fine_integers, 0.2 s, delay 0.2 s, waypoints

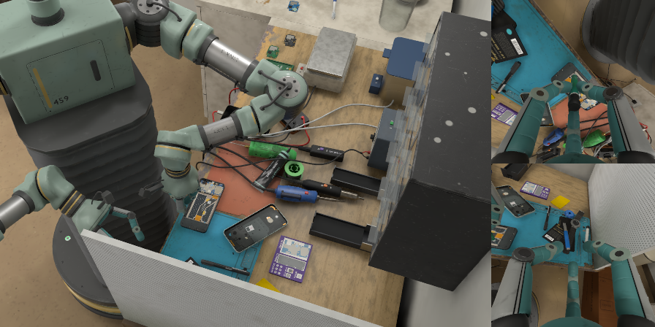R 411 -30 141, 71 50 -50, 49 -86 -15, 36, tips 0 -26 146, 23 13 147, -22 12 146. L 336 133 99, 0 0 -100, -85 -52 0, 6, tips 0 14 146, 10 -5 147, -8 -3 146. Base. Camera 1015 -79 1259, -50 29 -82, 48 87 1
41118,-2991,14135,-23775,-5286,-12945,3550,0,-2593,14647,2282,1315,14679,-2167,1245,14615,33564,13350,9877,-27383,15392,54,642,0,1427,14613,964,-450,14664,-808,-329,14588,0,0,0

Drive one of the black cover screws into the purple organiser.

41133,-2994,14109,-23775,-5288,-12946,3574,0,-2535,14609,2228,1325,14621,-2092,1240,14591,33674,13082,10094,-21528,22874,63,1558,100,-1485,12707,-1156,1746,12754,810,1178,13370,-52,31,2
